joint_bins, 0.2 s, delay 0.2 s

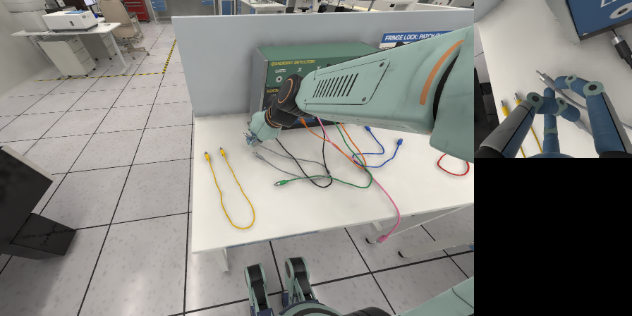R joints -3 -7 111 24 33 124, 511 85 899, 48 26 -84, -60 -60 -53, 19, tips 0 29 108, 13 4 144, -9 -1 143. Torso joints 36. Base. Head -9 49. Camera 97 198 1276, 65 -10 -75, -15 -99 0

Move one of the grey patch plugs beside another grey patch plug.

128 130 130 132 125 123 7 128 128 128 128 128 128 128 128 128 128 128 128 128 128 128
